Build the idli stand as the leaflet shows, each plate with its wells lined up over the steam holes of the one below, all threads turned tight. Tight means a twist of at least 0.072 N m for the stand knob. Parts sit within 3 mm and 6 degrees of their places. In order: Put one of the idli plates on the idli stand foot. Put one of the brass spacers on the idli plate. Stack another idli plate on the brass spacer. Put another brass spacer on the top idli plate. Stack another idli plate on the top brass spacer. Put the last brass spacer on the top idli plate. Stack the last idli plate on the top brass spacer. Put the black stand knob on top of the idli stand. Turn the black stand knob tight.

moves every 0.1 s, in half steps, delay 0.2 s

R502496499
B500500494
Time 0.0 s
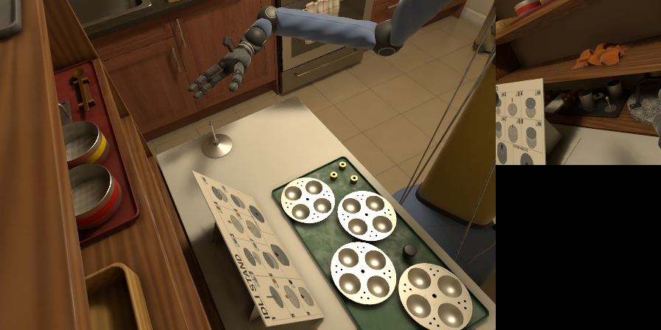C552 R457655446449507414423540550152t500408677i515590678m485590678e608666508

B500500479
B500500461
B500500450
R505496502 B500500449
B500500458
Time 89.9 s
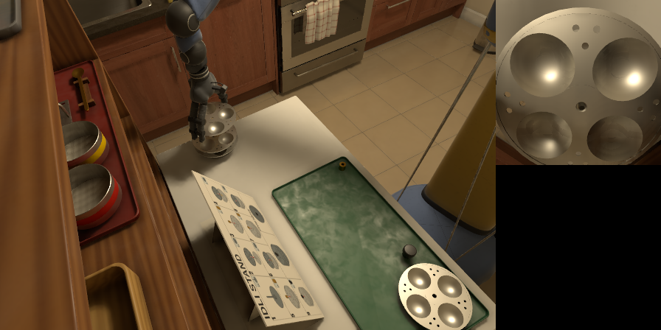C552 R448689451500600502456502410152t500409673i515596674m485595674e517557521

hold
hold
R496502501
R491506504501502502500
R490508506
R493508505
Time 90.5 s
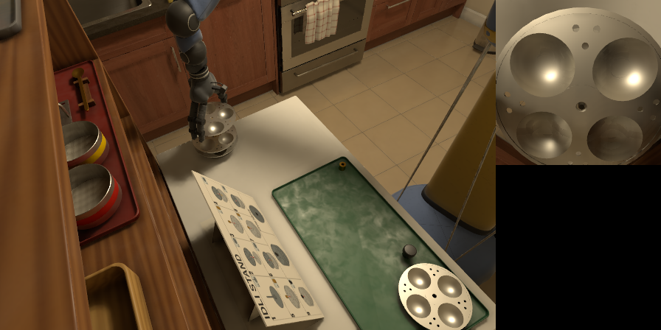C552 R447689451500600502456502410152t500409673i515596674m485595674e517557520

R497506503e492502486
R500504500
R502504499
R504504500
R504504500
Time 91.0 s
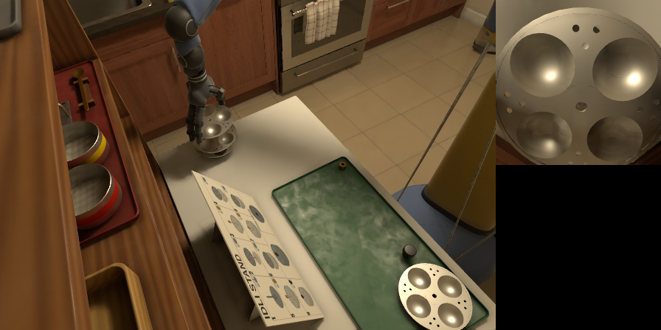C552 R445692452499600502455502411152t500409673i515596674m485595674e516557518

R504504500
hold
hold
hold
hold
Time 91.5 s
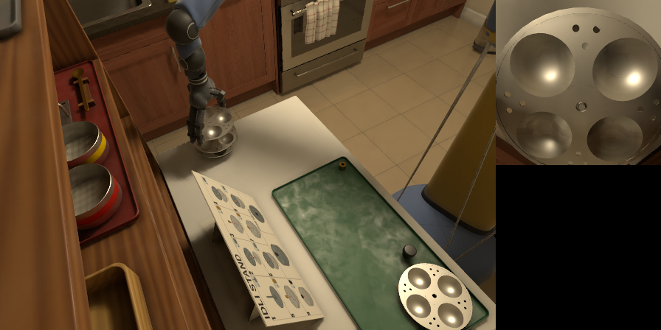C552 R445694452499600502455502411152t500409673i515596674m485595674e516558518

hold
hold
R504494500
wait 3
R502498499
R502504499
R502516499
R504526499
R504530499
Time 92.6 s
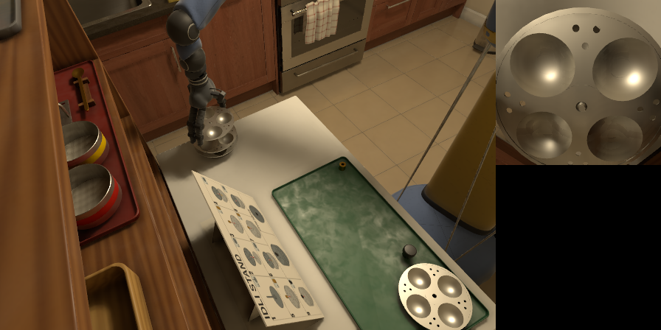C552 R445695452499600502455502411152t500409673i515596674m485595674e516558518

R504528500
R503520501
R503512501
R504504500
R504502500
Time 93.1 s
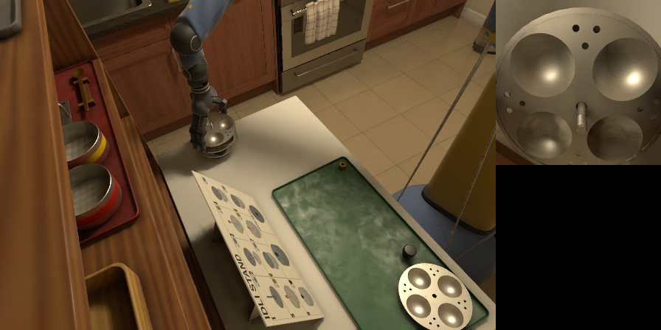C552 R445703452499600502455502411152t500409673i515596674m485595674e515562515

hold
hold
hold
Rt500493498i500500501m500500501
Rt500488495i500500501m500500501
Rt500486492i500499500m500499500
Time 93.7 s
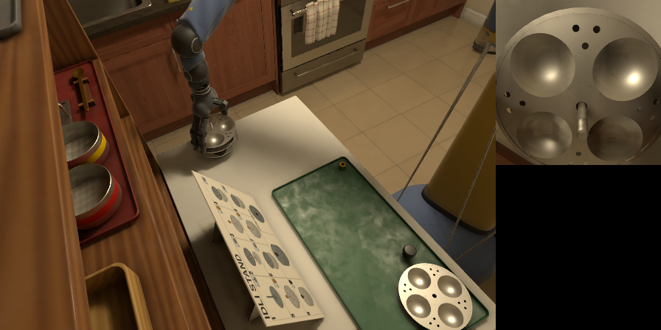C552 R445704452499600502455502411152t500409673i515596674m485595674e515562515

Rt500488493i500499500m500499500
Rt500491496
Rt500494498
Rt500494497
hold
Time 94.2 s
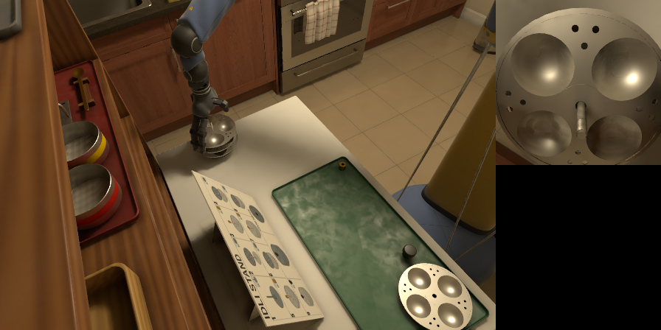C552 R445704452499600502455502411152t500392665i515597674m485596674e515562515

hold
R500494496
R498490490
R498478490t500499500
R500468494t500501502
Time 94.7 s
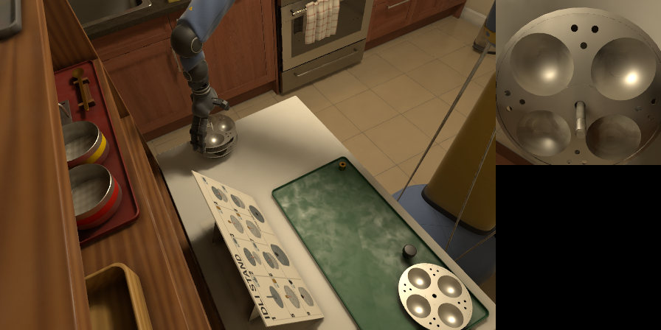C552 R445704452499600502455502411152t500387663i515597674m485596674e515562515

R500458496t500502503
R503456497t500503503
R502470499
R503488501
Rt500501501
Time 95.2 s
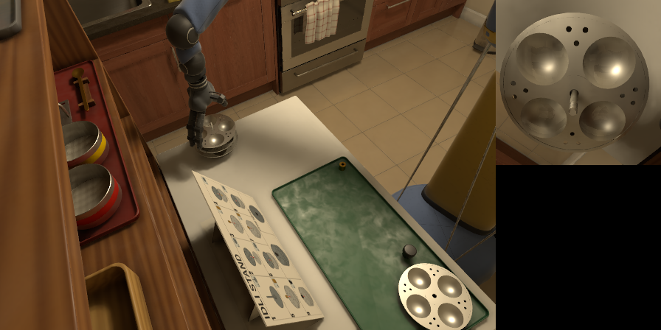C552 R444696450499600502455501411152t500389665i515596674m485595674e516560516

hold
R504492499t500518509i500486504m500487504
R504472500t500530510i500479504m500479504e496490495
R508452499i500480504m500480504
R529448491500498500500t500517503i500485501m500485501
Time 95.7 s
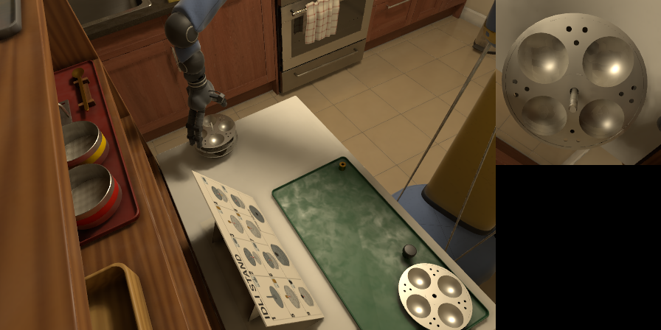C552 R444695450499600502455502411152t500398671i515590676m485589676e516559516

R557462482500496500500t500508501i500487500m500487500
R586486473499494498500t500505501i500488500m500488500
R603506466t500504500i500488500m500488500
R611518465499496498500t500505500i500487500m500488500
R613520465499496498500t500508499i500488500m500488500e507502512
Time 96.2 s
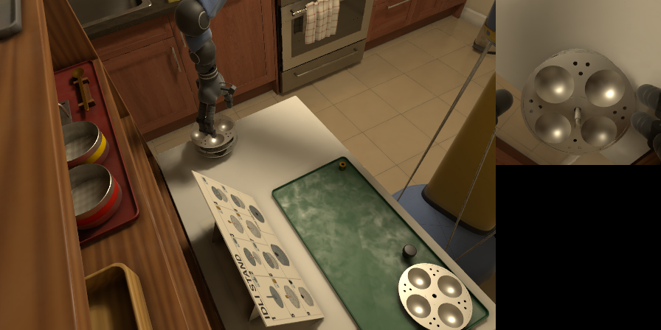C552 R457687446499600502457501410120t500423677i515566678m485565678e518555522

R613520465499494498500t500511500i500488500m500488500
R613518465499494498500t500512500i500488500m500488500
R615520466499496498500t500512500i500488500m500488500
R613520465497496499500t500511500i500488500m500488500
R613522465497494499500t500511500i500495500m500495500
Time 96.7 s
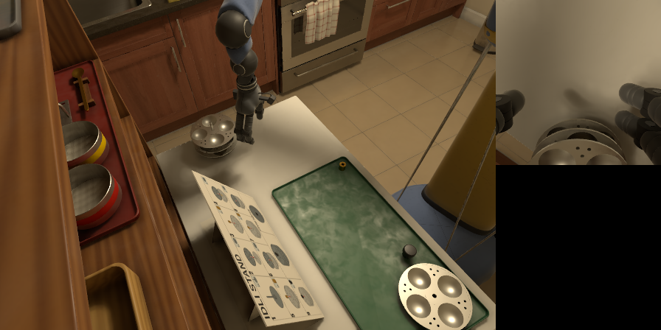C552 R486693437499600502461501408089t500437677i515548678m485547678e520557526

R613520465t500510500i500495500m500495500e494516485
R613520465499496498500t500511500i500496500m500497500e489514478
R611520465499496498500t500512500
R614520466499494498500t500503500i500499500m500499500
R612520467499494498500t500506499i500494499m500494499
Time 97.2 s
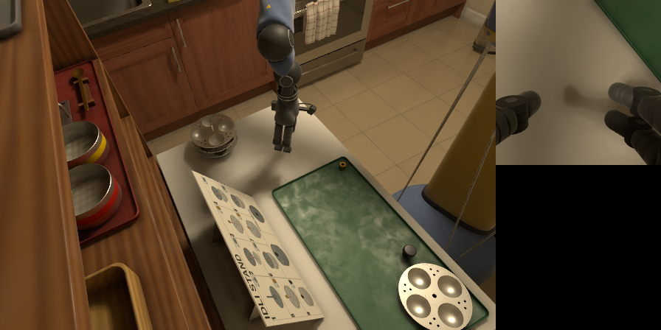C552 R515699427499600501465501406063t500453677i515538678m485538678e519561523

R614520466t500503500i500499500m500499500
R611520465499496498500t500507499i500496499m500496499e484534455
R604518468t500515497i500491498m500491498e485532450
R592516471500496500500t500502500i500502500m500502500
R575512477500496500500i500504501m500504501
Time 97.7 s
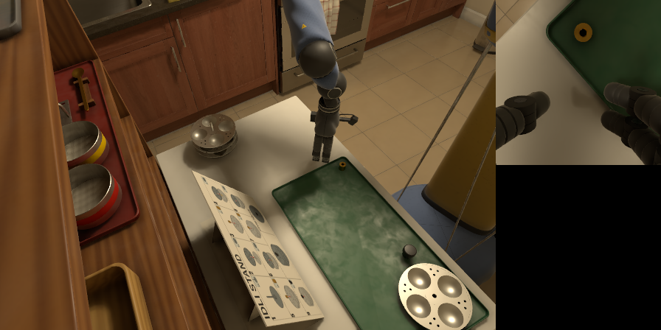C552 R543705418500600501469500405050t500461676i515534677m485534677e515569512

R555508483
R533504491499498498500
hold
hold
hold
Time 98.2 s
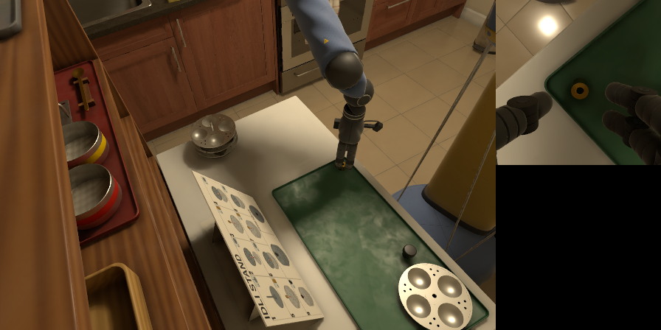C552 R557708414500600500471500404051t500463676i515536678m485536678e512577501

hold
hold
R502498499
hold
R502498499
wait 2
R502510499t500504500i500496500m500496500
R502522499i500495500m500495500
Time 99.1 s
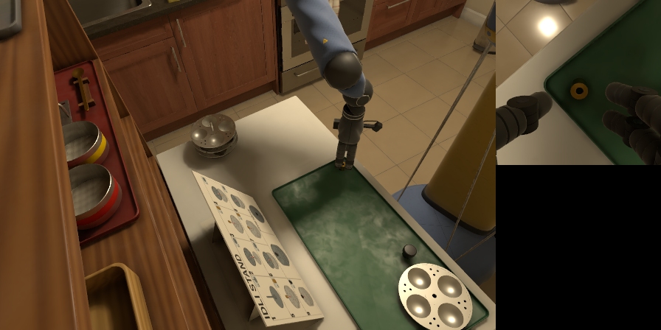C552 R557708413500600500471500404051t500462676i515536678m485536678e513577502

R503528501t500505500
R503526501t500504500i500495500m500495500
R503526501t500504500i500495500m500495500
R503524501499500503500t500504500i500495500m500495500e503508503
R503520501t500504500i500495500m500495500e503504501
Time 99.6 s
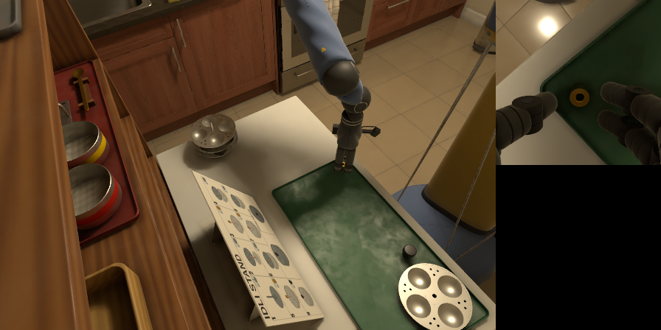C552 R557714414501600501471501404040t500468676i515530678m485531678e513580501

R502516499t500504500i500495500m500495500
R502512499t500504500i500495500m500495500
R502510499t500504500i500495500m500495500
R503504501t500504500i500495500m500495500
R504500500500502500500t500504500i500495500m500495500
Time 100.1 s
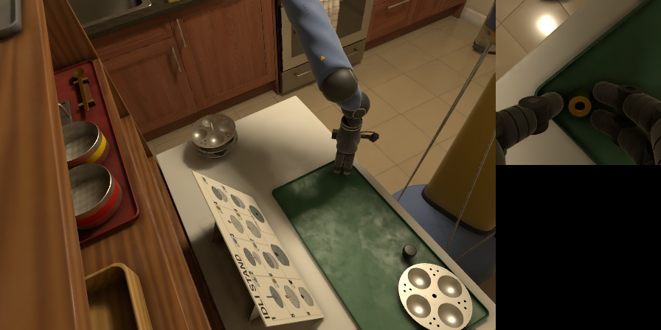C552 R557720414500600500471500404027t500474676i515523678m485523678e513582500

Rt500504500i500495500m500495500
R502496499500500500500t500504500i500495500m500495500
Rt500504500i500495500m500495500
Rt500504500i500495500m500495500
Rt500499500i500500499m500495500
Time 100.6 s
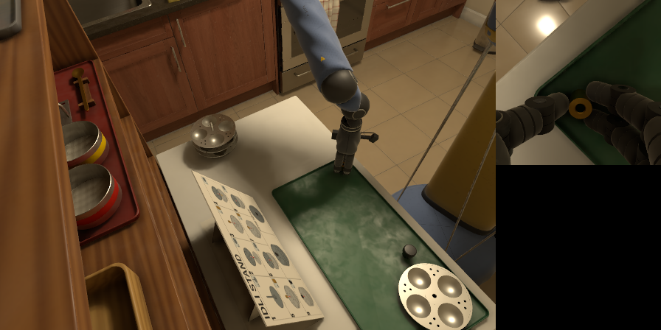C552 R557720414500600500471500404014t500480676i515516678m485516678e514582500

Rt500502499i500498499m500498499
Rt500508496i500494497m500495497
Rt500512496i500492498m500494497
Rt500509497i500494498m500495498
R504496499t500509497i500494498m500493497
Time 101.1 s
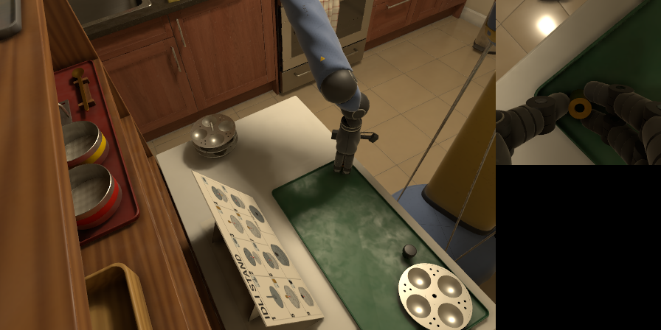C552 R557720414500600500471500404010t500481676i515514677m485514678e514582500

R504490499
R502482499i500493498
R502474499
R502470499
R502466499i500493497m500492497
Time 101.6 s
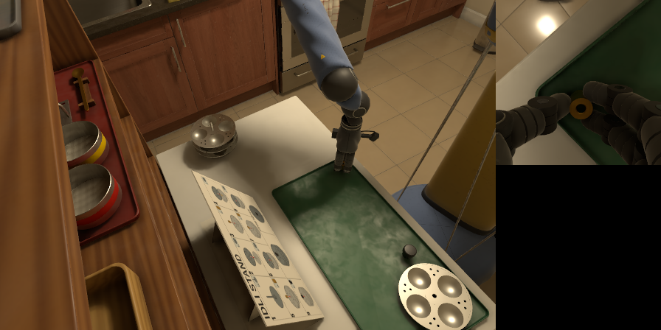C552 R557718414500600500471500404009t500482676i515514678m485514678e513582500

R504466500t500511496i500492497m500491497
R504476500t500512495i500491496m500490496
Rt500513495i500491496
Ri500490496m500489496
hold
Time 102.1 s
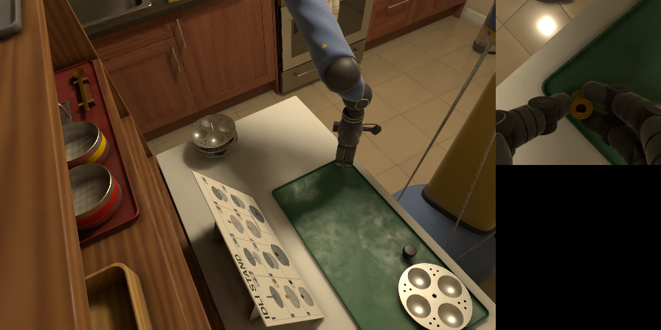C552 R557712414500600500471500404009t500482676i515513678m485514678e513579502

R498496501
R481492505
R460484513
R440478521e509462550
R423474528498500501500e515456561
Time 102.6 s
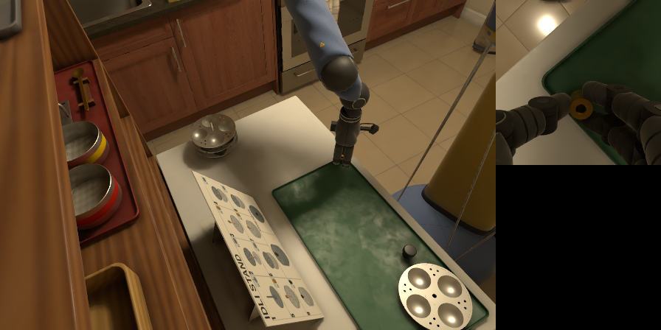C552 R554711414500600500471500404008t500482676i515513677m485514678e513578503

R411470530e518456564
R405468531e519458559
R403468531t500508497i500494498m500492497e517458555
R401468532498500501500
R401466532
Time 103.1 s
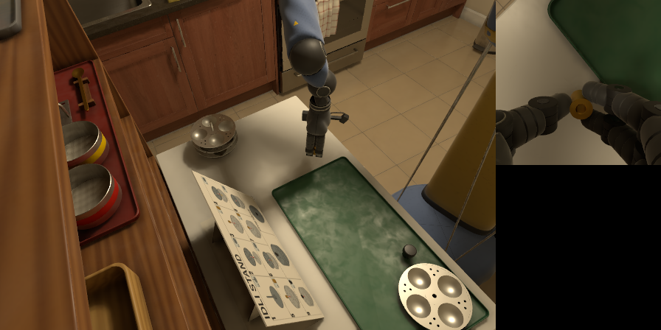C552 R532704422500600499471499404008t500482676i515513677m485514678e517567516

R402466534
R403468531
R401468532
R403468531498500501500
R402466534
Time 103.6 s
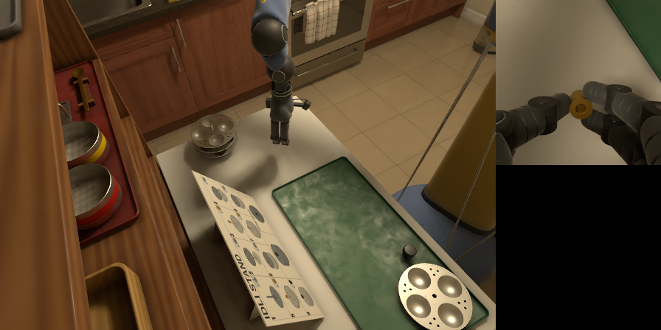C552 R506697431500600498471498404009t500482676i515513678m485514678e521560527

R402466534e503484507
R401466532e497484499
R401466532e497488497
R402466534499500503500t500509497e496492495
R402466534e495496491
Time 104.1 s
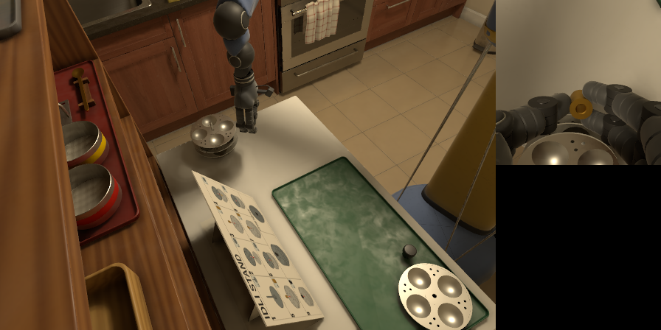C552 R479689440501600497471497404009t500482676i515513678m485514678e523555530

R405468533e489496483
R411470530e484496476
R420472525t500511496i500492497m500491496
R435474521t500510497i500494498m500492497
R455480516t500511496i500492497m500491496
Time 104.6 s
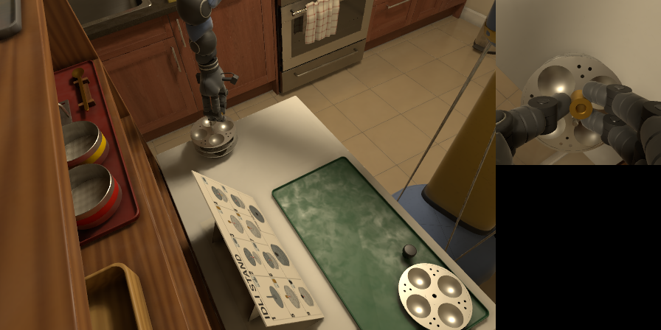C552 R454682449500600496471496404009t500482676i515513678m485514678e522553528

R478488509t500509497i500493498m500492497
Ri500494498
R503496501
R502496499498500501500
R502496499
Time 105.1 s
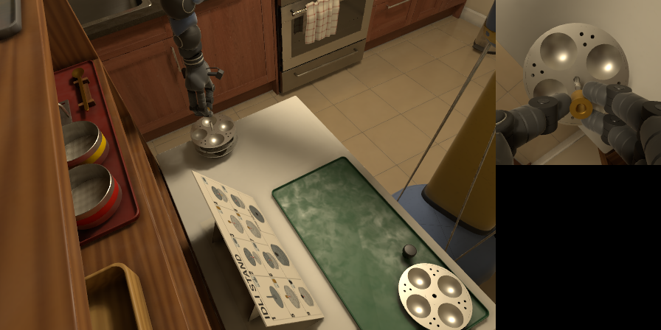C552 R445679452500600496471496404009t500482676i515513678m485514678e520553525

R504496499500500500500
hold
R504498499
R503506501501500497500
R504518500503500497500
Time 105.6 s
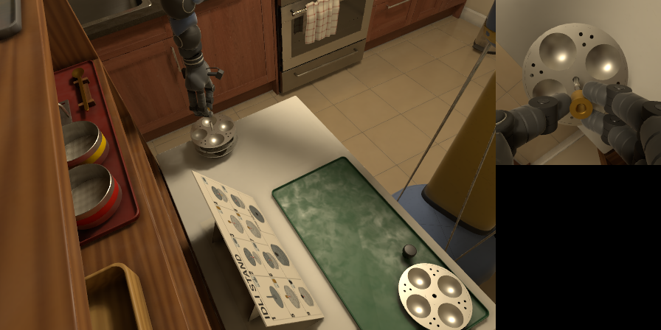C552 R445679452500600495471496404009t500482676i515513678m485514678e520553525

R504524499
R504524499502500499500
R503518501t500510496i500493497m500491497
R504514500t500512495i500492497m500490496
R504508500t500509497i500494498m500492497
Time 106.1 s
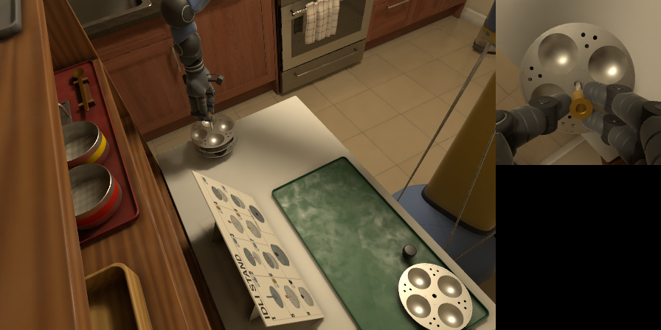C552 R445685452502600497471498404009t500482676i515513678m485514678e518555522

R504506500
R504506500
R504506499t500509496
R502502499
hold
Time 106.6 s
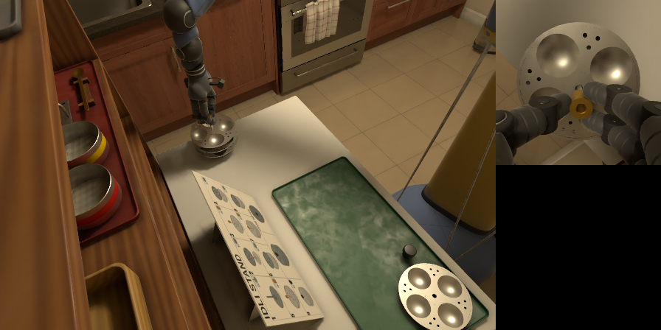C552 R446688452502600497471498404009t500482676i515513678m485514678e518556522

hold
hold
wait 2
R504494500
hold
hold
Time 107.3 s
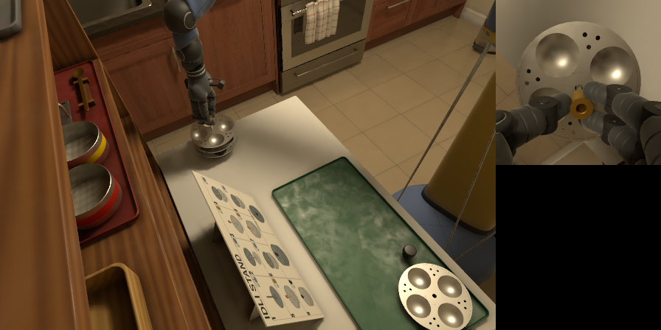C552 R445689452502600497471498404009t500482676i515513678m485514678e518556521

hold
R504502500499500498500
R503510503499500496500
R503526503
R504538500t500510496i500492496m500490496
R504534500t500511495i500491496m500489495
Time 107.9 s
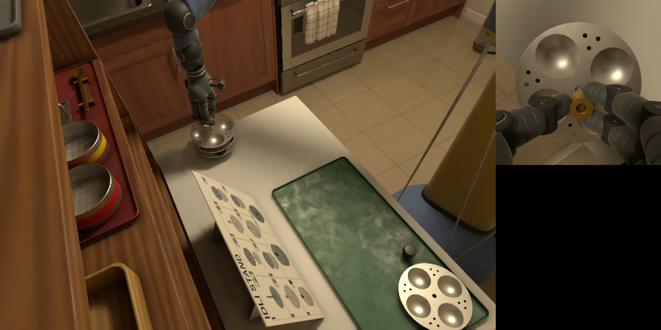C552 R445690452503600496471498404009t500483676i515514678m485514678e518557521

R505522502t500512495i500490496m500488495e494510485
R505512502e495504487
R504504500
R504502500
hold
